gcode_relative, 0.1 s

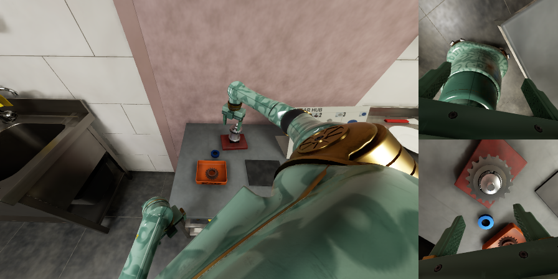R 435 -549 178, -1 0 -100, -98 -20 1, 76. L 284 -28 44, 0 0 -100, 0 -100 0, 110. Base. Camera 94 -55 696, 50 -47 -73, -69 -73 0

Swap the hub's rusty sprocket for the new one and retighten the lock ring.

T1 G91 G1 X2.0 Y17.8 Z-14.5
